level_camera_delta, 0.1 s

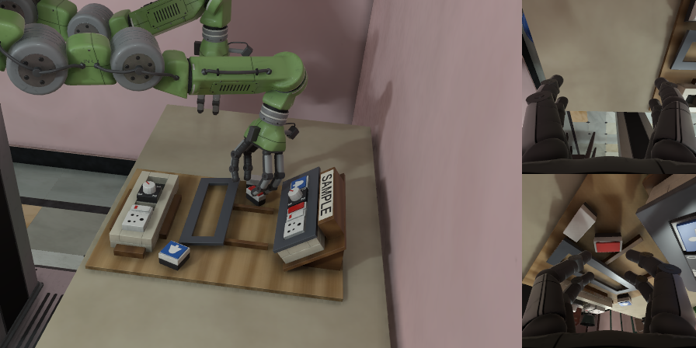R 26 736 1044, -23 95 -21, 66 0 -75, 48, tips 18 -32 146, 18 32 147, -18 32 147, -18 -32 147. L -76 655 1299, 0 100 0, -11 0 -99, 126, tips 18 74 147, 18 -74 147, -18 -74 147, -18 74 147. Base. Camera 805, 4 56 83, 100 -6 0

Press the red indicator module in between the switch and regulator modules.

R500506500500500500500t500500500i500500500m500500500r500500500 L500500500 B500500500
